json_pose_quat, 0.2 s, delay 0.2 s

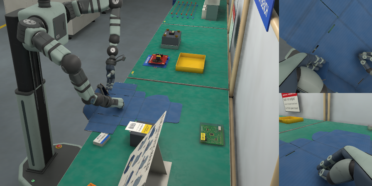R 466 -30 24, -14 74 -66, 98 21 3, 0, tips 11 37 102, 19 42 106, 3 42 105, -9 36 98. L 379 62 101, 2 -94 -35, 0 -35 94, 81, tips 12 10 103, 18 -89 104, 3 -90 105, -10 -90 102. Base. Camera 932 -1543 940, -20 86 -47, 97 23 2
{"right": {"position": [0.466, -0.030, 0.024], "rotation": [0.311, -0.567, -0.713, -0.270], "gripper": 0.000, "thumb": [0.011, 0.037, 0.102], "index": [0.019, 0.042, 0.106], "middle": [0.003, 0.042, 0.105], "ring": [-0.009, 0.036, 0.098]}, "left": {"position": [0.379, 0.062, 0.101], "rotation": [0.571, 0.821, 0.009, 0.009], "gripper": 0.081, "thumb": [0.012, 0.010, 0.103], "index": [0.018, -0.089, 0.104], "middle": [0.003, -0.090, 0.105], "ring": [-0.010, -0.090, 0.102]}, "base": [0.000, 0.000, 0.000]}

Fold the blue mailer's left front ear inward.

{"right": {"position": [0.460, -0.033, 0.011], "rotation": [0.313, -0.571, -0.713, -0.260], "index": [0.019, 0.040, 0.105], "middle": [0.003, 0.041, 0.105], "ring": [-0.010, 0.042, 0.102]}, "left": {"position": [0.399, 0.134, 0.101], "rotation": [0.545, 0.838, 0.011, 0.008], "thumb": [0.012, 0.010, 0.104], "index": [0.018, -0.089, 0.105]}}
